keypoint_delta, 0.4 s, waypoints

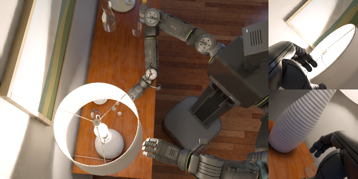R 7 1340 441, -24 94 -23, -70 -33 -64, 49, tips 12 8 104, 20 71 105, 5 70 105, -8 34 56, -18 33 50. L 69 845 114, -48 86 18, 79 51 -35, 33, tips 13 -17 104, 17 -62 105, 3 -62 105, -11 -64 103, -23 -65 92. Camera 1554, 1 93 36, 100 -1 0

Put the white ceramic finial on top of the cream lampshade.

R522613488508502508497503505t500500500i500500500m500500500l500500499 L500500500504502499497498502t500500500i500500500m500500500r500500500l500500500
